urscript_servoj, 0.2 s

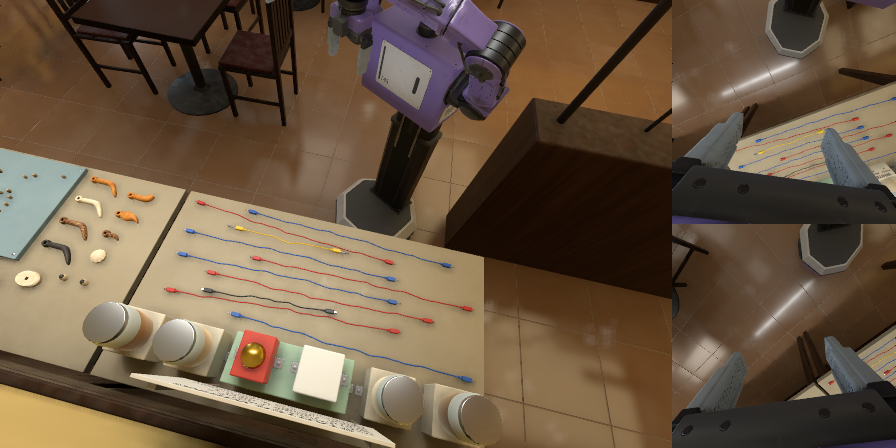R joints 170 -18 -57 99 54 -111 -21, 325 -454 484, 0 0 -100, 0 100 0, 94. L joints 143 11 83 83 98 124 -150, 356 -37 486, 0 0 -100, 0 100 0, 94. Torso joints 819. Base. Camera 926 475 993, -36 -31 -88, -72 69 5
servoj([2.9626, -0.3197, -0.9970, 1.7297, 0.9493, -1.9294, -0.3668]) # right
rq_move(0) # right
servoj([2.4944, 0.1856, 1.4520, 1.4453, 1.7088, 2.1671, -2.6113]) # left
rq_move(0) # left
set_torso([0.819])
set_base([0.000, 0.000, 0.0000])

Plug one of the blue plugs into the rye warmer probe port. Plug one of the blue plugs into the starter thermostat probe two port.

servoj([2.9456, -0.3099, -0.9891, 1.7136, 0.9534, -1.9279, -0.3567]) # right
servoj([2.4861, 0.1793, 1.4414, 1.4281, 1.7045, 2.1690, -2.6281]) # left
set_base([0.018, 0.000, 0.0007])
